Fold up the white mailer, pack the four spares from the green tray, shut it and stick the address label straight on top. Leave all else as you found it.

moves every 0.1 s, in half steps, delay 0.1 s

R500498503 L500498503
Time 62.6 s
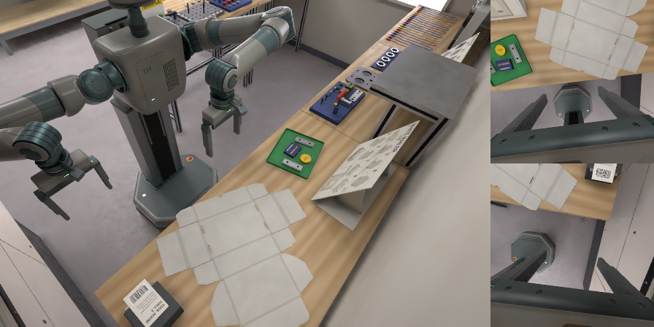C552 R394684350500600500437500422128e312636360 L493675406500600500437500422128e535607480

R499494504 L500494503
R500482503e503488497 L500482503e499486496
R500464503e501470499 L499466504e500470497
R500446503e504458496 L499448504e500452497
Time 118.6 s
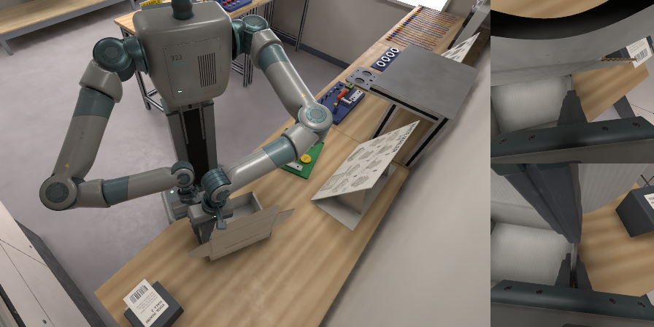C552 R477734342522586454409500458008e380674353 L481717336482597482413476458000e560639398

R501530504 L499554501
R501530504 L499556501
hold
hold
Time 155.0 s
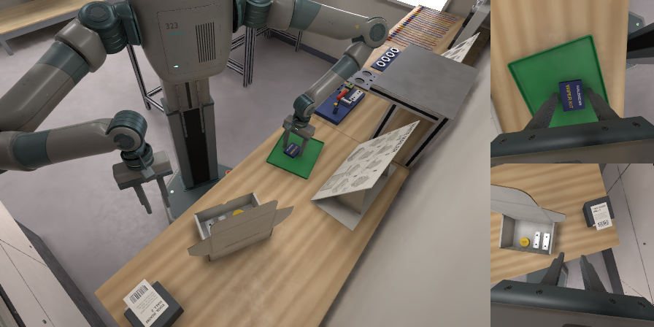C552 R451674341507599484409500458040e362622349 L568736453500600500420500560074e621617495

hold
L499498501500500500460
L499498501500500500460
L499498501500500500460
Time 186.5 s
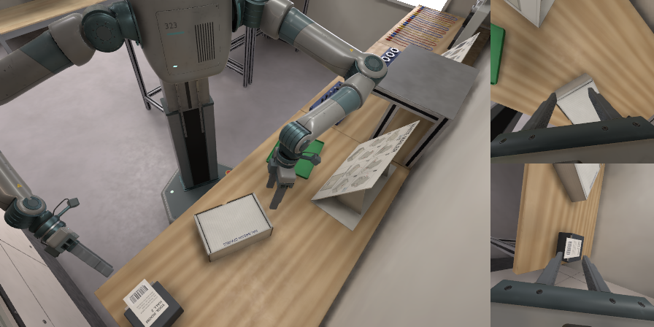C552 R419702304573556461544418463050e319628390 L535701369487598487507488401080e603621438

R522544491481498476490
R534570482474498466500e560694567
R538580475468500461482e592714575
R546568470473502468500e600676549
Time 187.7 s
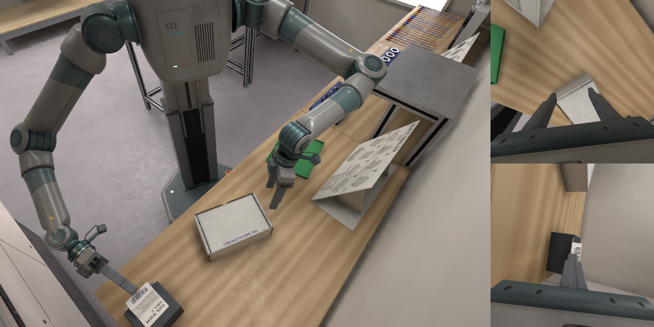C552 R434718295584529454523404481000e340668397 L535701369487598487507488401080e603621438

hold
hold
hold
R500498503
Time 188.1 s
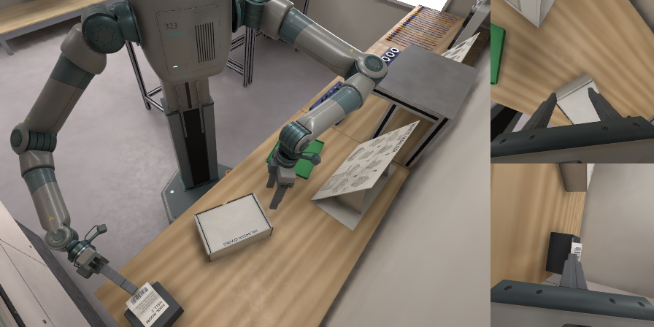C552 R434717295584529454522404481000e340668397 L535701369487598487507488401080e604621438

hold
hold
R496498504
R492498509500500500518
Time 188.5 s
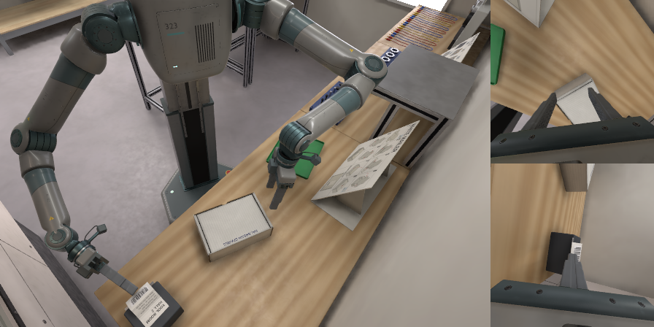C552 R434718295584529454523404481000e340668397 L535701369487598487507488401080e604621438

R487500510
R486500512500500500534
R489500509
R493498507
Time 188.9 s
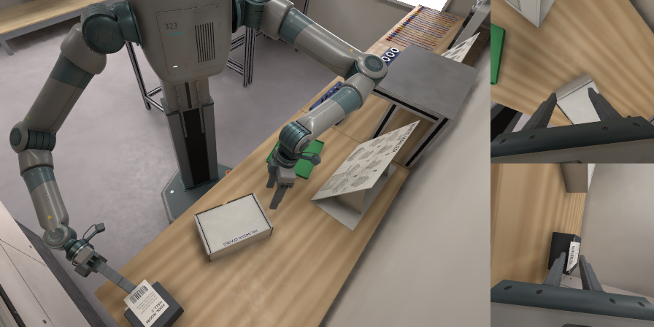C552 R432718296584529454523404481034e339668398 L535701369487598487507488401080e603621438

hold
hold
hold
R511496497
R520496491500502500497
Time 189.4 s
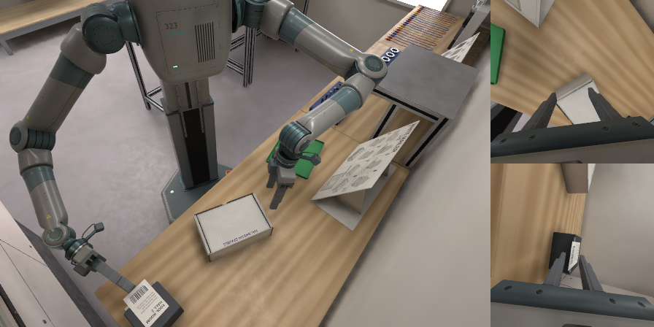C552 R432718297584529454522404481034e338668399 L535701369487598487507488401080e603621438

R520496491
hold
hold
hold
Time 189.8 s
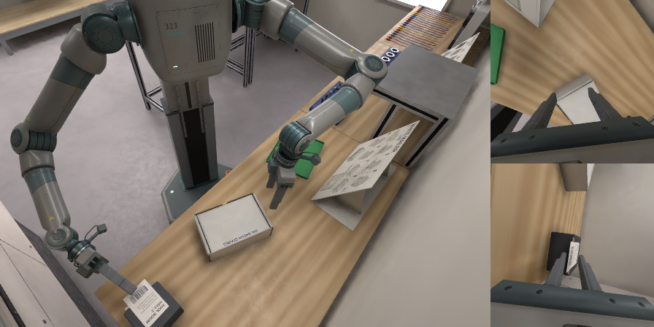C552 R434718295584529453522404481031e340669398 L535701369487598487507488401080e603621438

hold
R500498503500500500469
hold
hold
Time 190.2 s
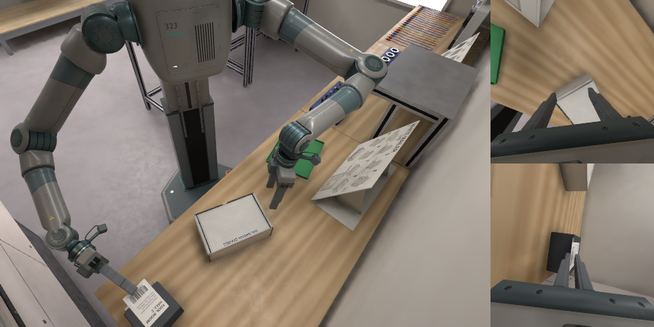C552 R434718295584529453522404481000e340668397 L535701369487598487507488401080e603621438

hold
hold
hold
R492460511 L493500496500522494500
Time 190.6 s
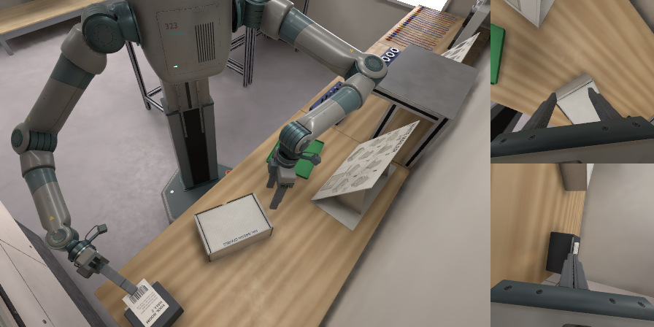C552 R434718295584528453522404481000e340669398 L535701369487598487507488401080e603621438

R485424521 L486502489501544490493
R489396545499506501500 L479502485501560487500
R507396565500514500500 L477502483500566486493
R538424587500526500500 L477502483500568486500
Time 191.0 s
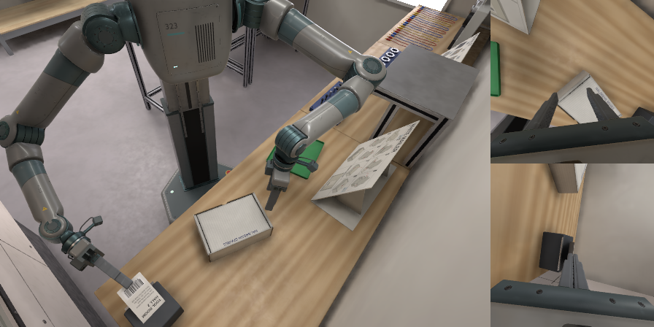C552 R433707299582529451522404481000e333662398 L533701367489599491484489402065e601620434

R564454604499534499500e463446498 L481502482500568486493
R580478616499540499500e494488497 L481504482500568486500
R587492623499542499500e524536504 L480504481500568486492
R593498623501538499500e550576512 L480502481500568486500
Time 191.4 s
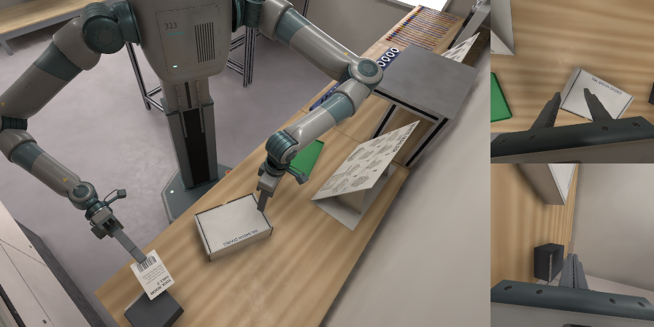C552 R443700314572528437518404478000e325651398 L530702364494600494448491415051e596618426

R600502621501534499500e574608521 L478502479500570486493
R609502617501526501500e597626530 L477502481500570486500
R619504613501520501500e615632536 L480502481500570486492
R629502605500514500500e628628538 L484500485500552489500
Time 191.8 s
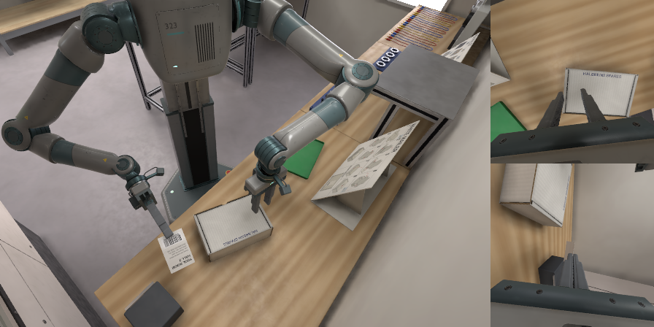C552 R459700333560529425513404474000e334665401 L526703361499600495419497441036e590616419

R633504601500508500500 L491500492500532494500
R639504598 L497500497500514497500
R640504597
R634504591
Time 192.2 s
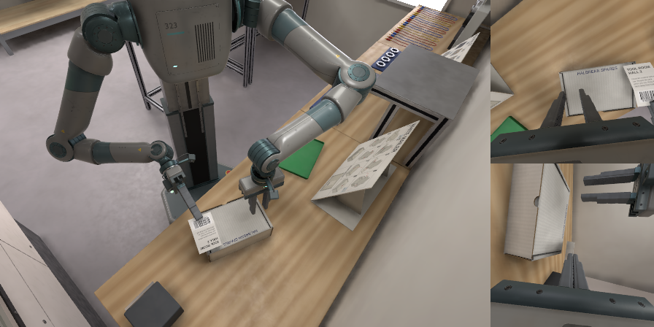C552 R480702349556529422512404474000e355685408 L525703359502600495410500457036e586615415

R623502583e631566543
R589502561e597544530
R550498535
R520500517
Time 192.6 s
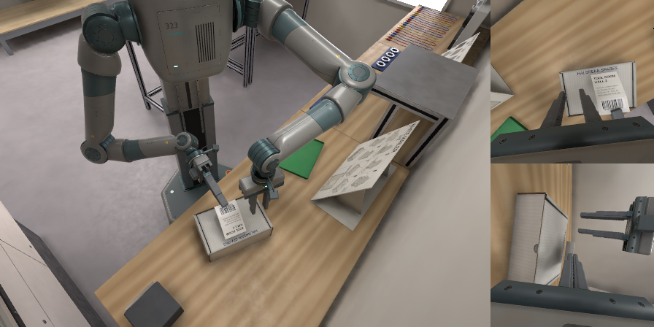C552 R498702361556529422512404474000e375697416 L525703359502600495410500457036e586615415

hold
hold
R500498503
L499498501
R499508501 L477504486
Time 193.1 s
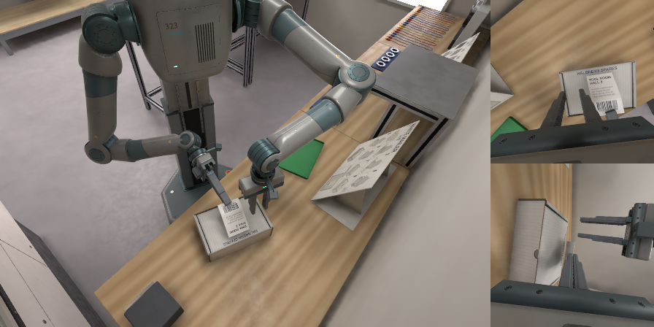C552 R500702362556529422512404474000e378698416 L525703359502600495410500457036e586615415

R497520500 L449510464
R494536506 L421518443
R490548510 L406524431500498500500
R490556516 L418544440
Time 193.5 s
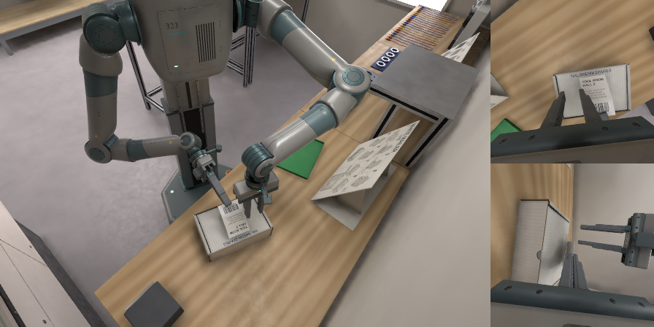C552 R500705362556529422513404474000e377698417 L519705354502600496410500457036e580616411

R490558519 L441566460
R495546517 L469574481
L487564493
L497542497497500500500
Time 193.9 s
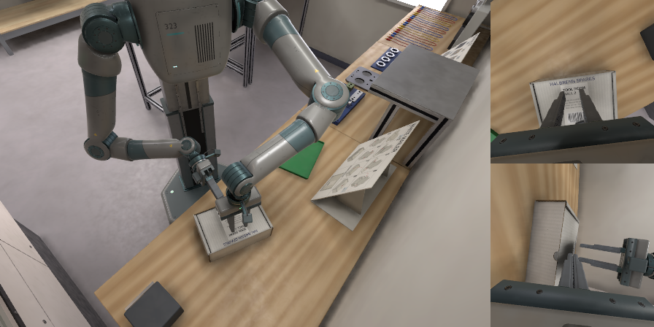C552 R498714364556529422512404474000e375699422 L508714346502600496410500456036e567623404

R500504503 L500522500
hold
hold
R500498503 L500506503
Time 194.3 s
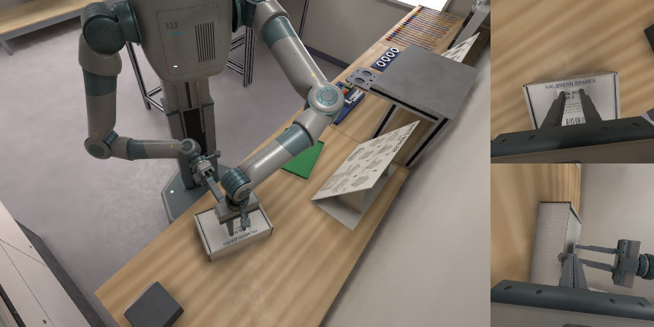C552 R498715364556529422512404474000e375699422 L507718345502600495410500457036e566626404

hold
hold
R500494503
R500490503500498500512
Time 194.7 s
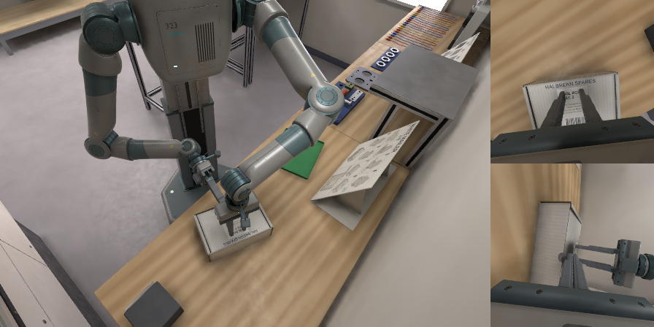C552 R498715364556529422512404474000e375699422 L507718345502600495410500457036e566626404

R500490503
hold
R488494516500500500500
R472490537e473494516
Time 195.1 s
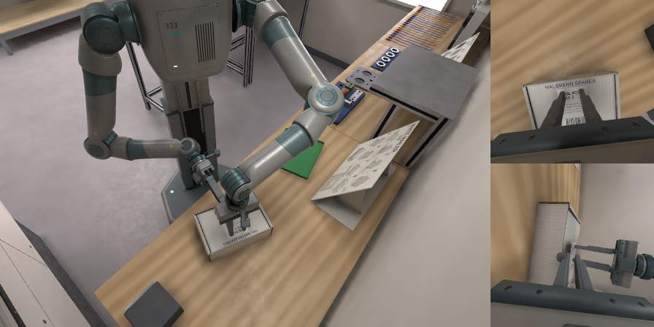C552 R498714364557529423513404474012e375698422 L507718345502600495410500457036e565626404

R446484550 L497494511
R424476549500500500505 L490482521
R407472527500494497500 L484480537
R395468496501488496508 L480484547
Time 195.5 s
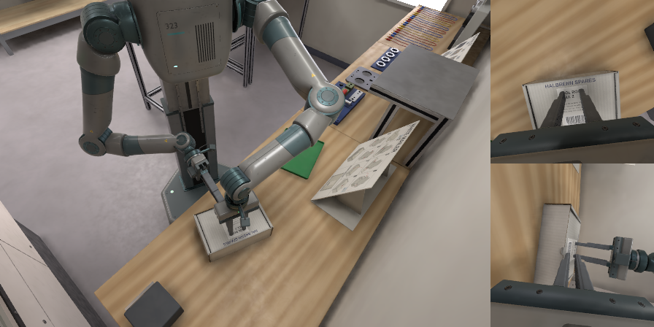C552 R491713370557529423513404473017e368697425 L507718346502600495410500457036e566625404

R397470456501480493500e362402424 L481504543
R407474427503472491506 L486522531
R414478405503468491500 L492526517
R418480398504466493507 L496518510
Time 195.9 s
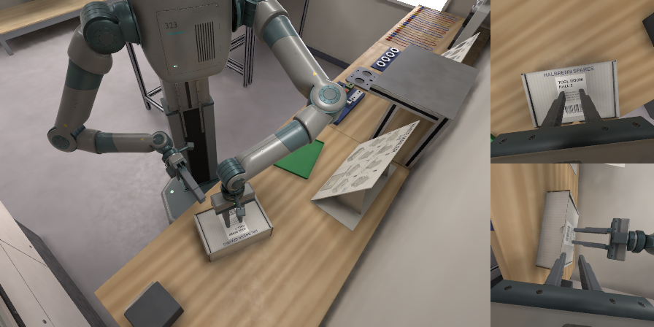C552 R475708366564528429512404474031e347684417 L504717353503600495410500457036e567625405

R419480397504466493500 L493494518
R421478398506468491506 L486478534
R428480408504470493500 L480474547
R437482422503474494500 L477478553e506488500
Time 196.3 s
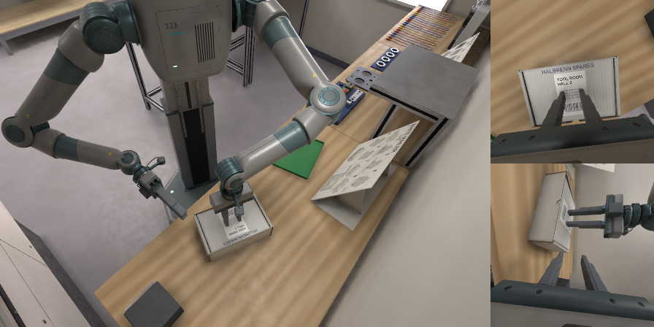C552 R462705349578526442512404474044e330663405 L502718355502600495410500457036e568626405

R447488437501478496506 L477496556
R463494458503486497500 L482516544
L488530530
L495528517
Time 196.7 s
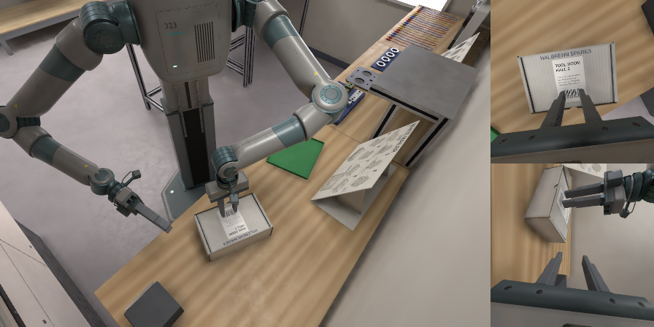C552 R453703338585524453512404474050e326660409 L499717363502600495410500456036e569625405

hold
hold
hold
L500476506
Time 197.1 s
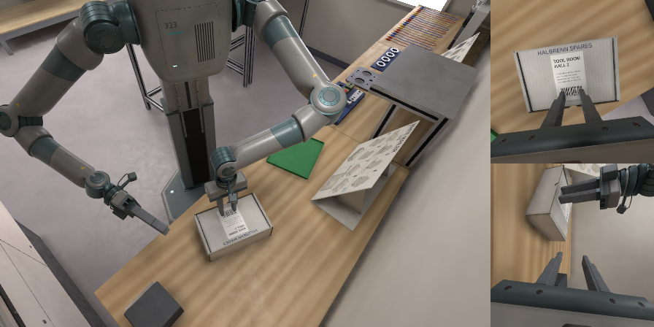C552 R452703337586524455512404473050e326661411 L498719364502600495410500457036e568627406

L504440507
L527408515
L556396526500500500504
L587410542
